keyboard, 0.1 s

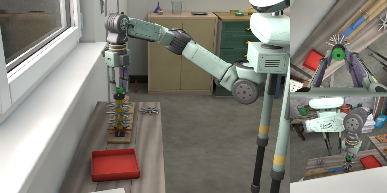R -101 435 1272, 0 100 0, 71 0 70, 35. Base. Camera 644, 0 35 94, 100 0 0

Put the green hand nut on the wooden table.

> q12 x7
